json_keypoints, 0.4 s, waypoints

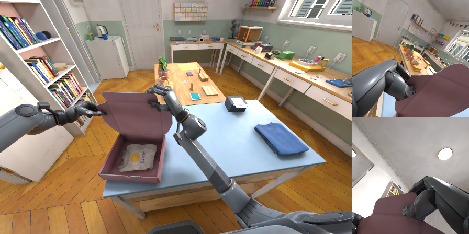R 547 30 313, 54 84 -10, 25 -4 97, 22, tips 20 27 124, 25 67 125, 6 65 125, -14 65 121. L 599 261 220, 2 -91 -41, -100 -2 0, 0, tips 16 -37 123, 24 -52 124, 6 -53 125, -13 -54 121. Base. Head -9 43. Camera 132 -12 580, 72 -11 -68, -15 -99 0
{"right": {"points": [482.4, -70.7, 325.1, 541.5, 30.7, 292.4, 552.0, 29.0, 333.3], "thumb": [19.6, 27.0, 123.5], "index": [25.3, 67.1, 125.1], "middle": [5.6, 64.5, 124.6], "ring": [-14.2, 64.9, 121.1]}, "left": {"points": [597.1, 370.8, 269.2, 589.1, 261.2, 220.1, 609.1, 261.5, 220.1], "thumb": [16.5, -37.2, 123.1], "index": [23.9, -51.8, 124.4], "middle": [5.6, -53.0, 124.6], "ring": [-13.1, -53.5, 121.3]}, "base": [0.0, 0.0, 0.000], "head": [-0.150, 0.750]}

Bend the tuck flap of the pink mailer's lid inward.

{"right": {"points": [477.2, -70.9, 310.5, 542.4, 29.7, 295.8, 543.6, 29.3, 322.0], "thumb": [17.0, 33.2, 122.4], "index": [24.8, 61.8, 123.6], "middle": [5.6, 63.0, 124.1], "ring": [-14.2, 58.9, 121.1]}, "left": {"points": [597.6, 370.9, 269.0, 589.8, 261.3, 219.9, 609.8, 261.7, 219.8], "thumb": [18.9, -50.3, 118.8], "index": [23.7, -47.1, 123.0], "middle": [5.6, -50.3, 123.3], "ring": [-12.3, -47.5, 118.6]}, "head": [-0.152, 0.750]}
